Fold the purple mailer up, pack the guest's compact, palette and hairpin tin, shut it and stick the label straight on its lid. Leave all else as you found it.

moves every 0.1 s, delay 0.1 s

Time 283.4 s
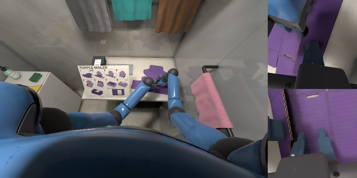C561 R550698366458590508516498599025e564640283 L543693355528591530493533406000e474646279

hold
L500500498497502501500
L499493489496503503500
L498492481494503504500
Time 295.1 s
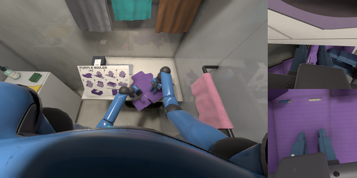C562 R543698348470591471431500572026e559638285 L516695347551577538562436546022e451652253

L501500500
hold
R501502499499502500540 L500500500500500500484
R502495504501509498540
R513488512504511495540
R537487520507504492540
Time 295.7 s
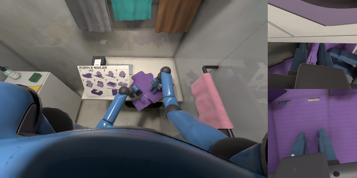C562 R543697348469591474435500576026e559639284 L516695347551577538562436546022e451652252

R556491525509496491536
R562496529510492491500
R560502532509491492500
R554507533506492494500
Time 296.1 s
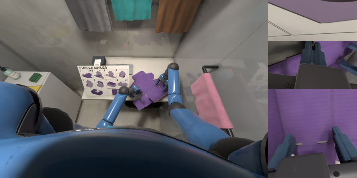C562 R564693359480597485434498575074e565636289 L516694347552576539562436545004e451652253

R543510528504494496500
R525512516 L500502500
R509512506 L501501499501501502500
R501512500 L502498498506503507500
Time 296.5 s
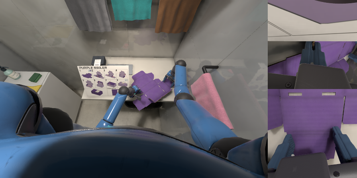C562 R582698370487599490428497569074e572625300 L515694347551576539562436545004e451652252

R500512497 L504496495512506512500
R500514496 L505495493515510513500
R499516496 L505497491515515513500
R499516496 L505499490512521513500
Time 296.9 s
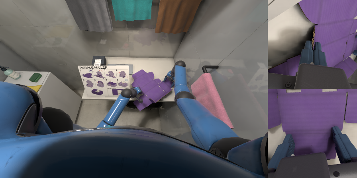C561 R583699371489599491428499569074e573625301 L518692346544575548575439526006e449652250

L505501489509526513500
L503503489509530514500
L501505490512533516500
L500506493515536518500
